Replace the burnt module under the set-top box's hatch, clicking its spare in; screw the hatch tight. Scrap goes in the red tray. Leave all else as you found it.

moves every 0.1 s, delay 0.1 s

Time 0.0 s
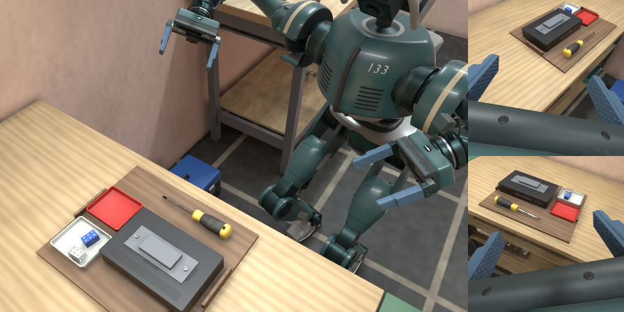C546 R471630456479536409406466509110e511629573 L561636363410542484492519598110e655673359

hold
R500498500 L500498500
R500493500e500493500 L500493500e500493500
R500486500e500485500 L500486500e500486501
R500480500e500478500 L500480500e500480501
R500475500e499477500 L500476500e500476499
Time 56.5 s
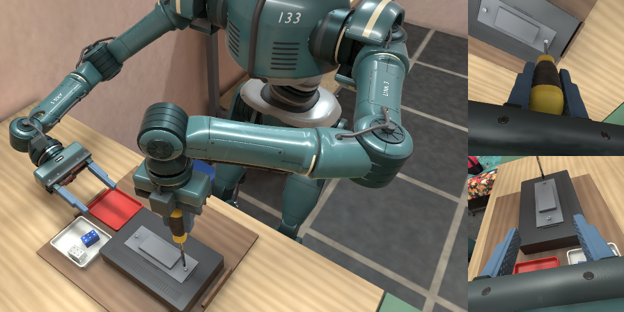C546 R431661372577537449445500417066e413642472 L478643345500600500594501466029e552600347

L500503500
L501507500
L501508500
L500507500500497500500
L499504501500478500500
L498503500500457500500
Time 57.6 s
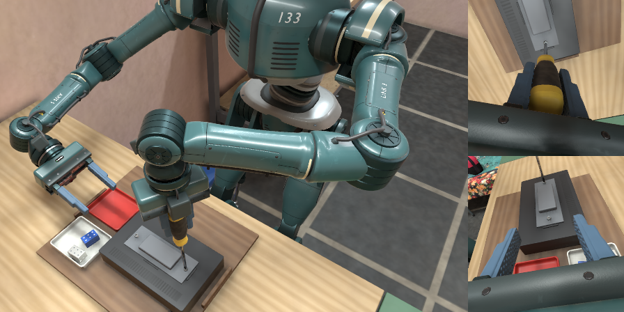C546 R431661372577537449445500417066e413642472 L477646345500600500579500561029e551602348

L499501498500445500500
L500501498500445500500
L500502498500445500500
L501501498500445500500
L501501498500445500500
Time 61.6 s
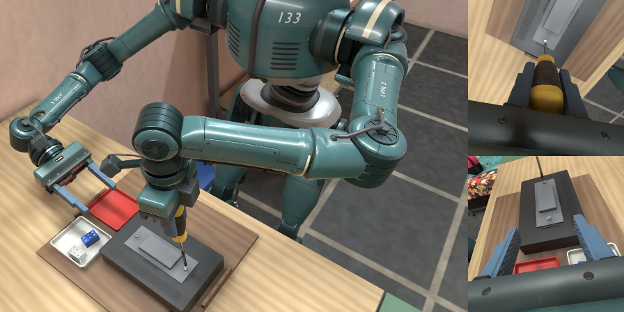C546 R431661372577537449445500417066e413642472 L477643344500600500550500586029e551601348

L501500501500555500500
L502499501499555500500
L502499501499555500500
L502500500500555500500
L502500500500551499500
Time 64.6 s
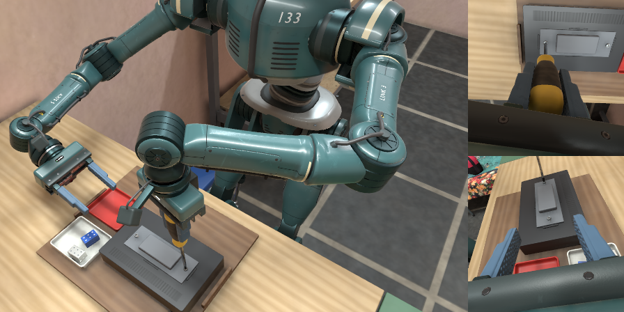C546 R431661372577537449445500417066e413642472 L477646343500600500416500555029e551603348

L502502500501445500500
L502502500501445500500
L502502500501445500500
L502502501501445500500
L502502501500445500500
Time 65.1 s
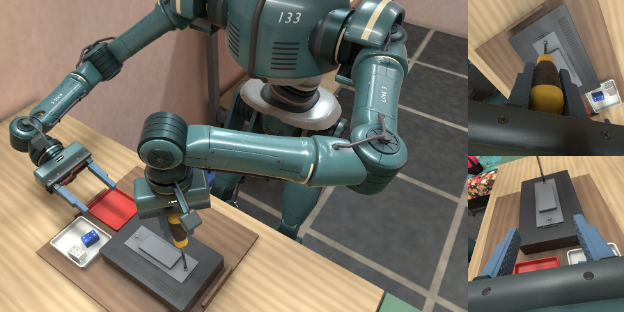C546 R431661372577537449445500417066e413642472 L478646343500600500409500459029e552604348

L501502502500445500500
L501502502501445500500
L501501501501449501500
L501499501501467501500
L500496501
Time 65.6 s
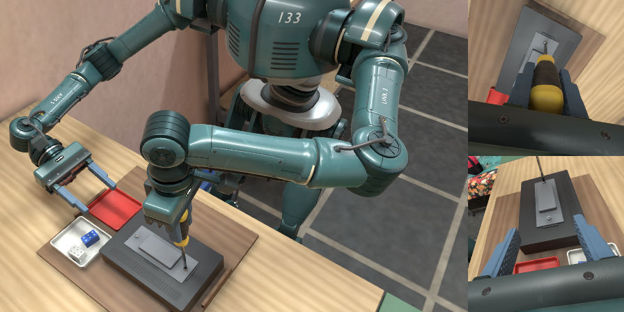C546 R431661372577537449445500417066e413642472 L479646343500600500473500404029e553606347

L499493501500498500500
L499490500500504500500
L500493499500522500500
L500497499500542500500
L499500498499553500500
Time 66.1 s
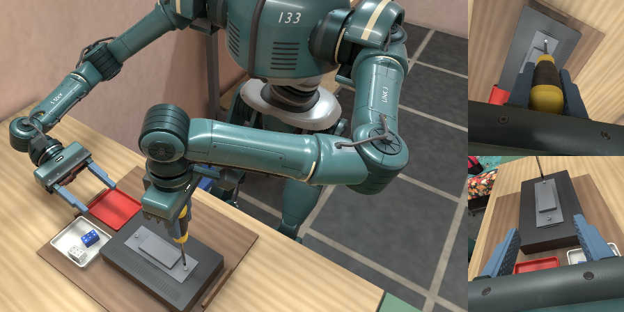C546 R431661372577537449445500417066e413642472 L479643343500600501446500416029e552604348

L498500498499555500500
L498499499499555499500
L498499500500555499500
L498500500500555500500
L498500500500555500500
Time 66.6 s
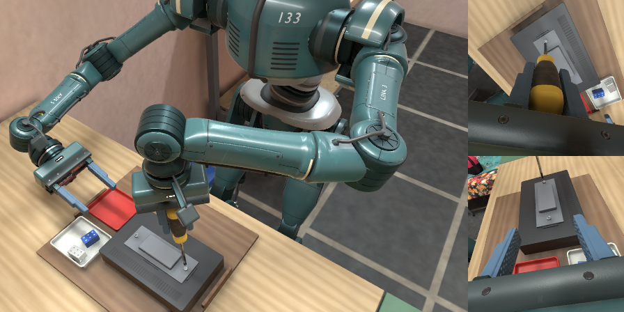C546 R431661372577537449445500417066e413642472 L478643343500600500400500500029e551603348

L499500500500554500500
L498500501500555500500
L498500501500555500500
L499499502499555500500
L499499502499555500500
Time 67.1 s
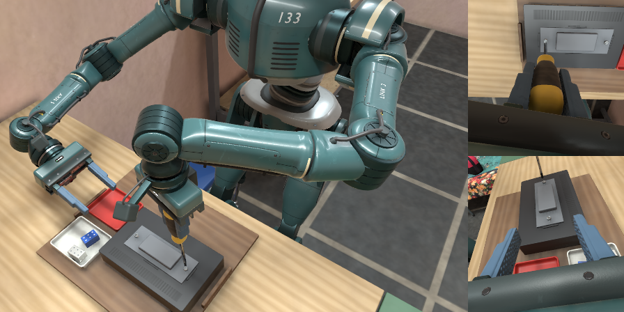C546 R431661372577537449445500417066e413642472 L477643343500600500446500584029e550602348

L500500502500555500500
L500500502500555500500
L500500502500555500500
L501499502500555500500
L501500502500555499500
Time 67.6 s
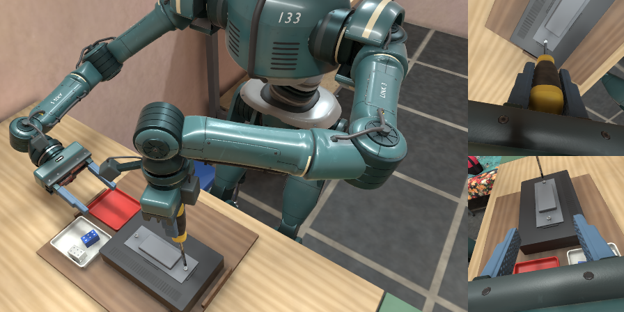C546 R431661372577537449445500417066e413642472 L477643344500600500541500591029e551601348

L501500501500555499500
L501500501500555500500
L502500501500555500500
L503500501500555500500
L502500500500555500500
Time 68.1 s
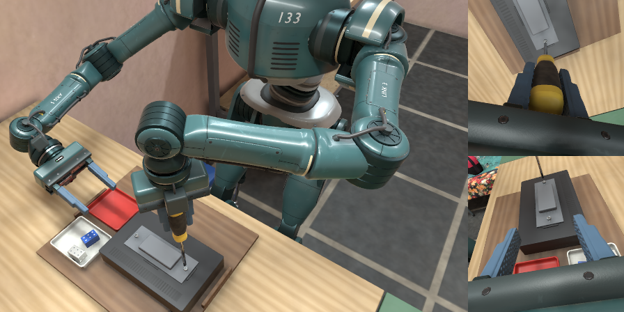C546 R431661372577537449445500417066e413642472 L478643345500600500599500514029e552601348

L502499499499551500500
L501499500499533500500
hold
hold
hold
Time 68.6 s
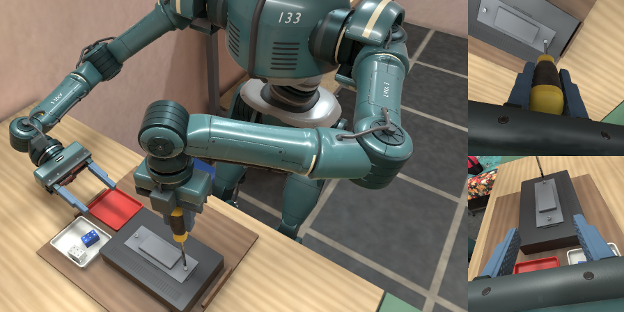C546 R431661372577537449445500417066e413642472 L478643345500600500594500466029e552601347

L500504500
L500507500
L500509500
L500507500500497500500
L499504500500478500500
L499501500501458500500
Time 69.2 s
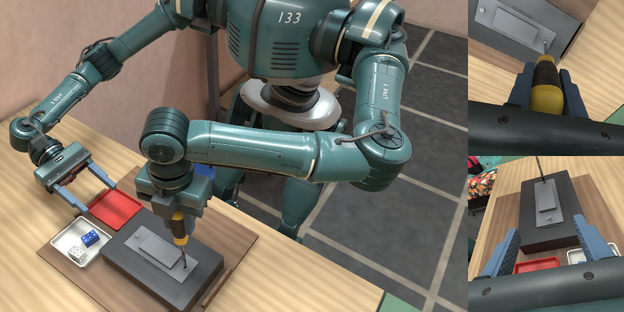C546 R431661372577537449445500417066e413642472 L478646345500600500596500471029e552602347

L498501500501447500500
L498501500500445500500
L498502500500445500500
L499502499501445500500
L499501498501445500500
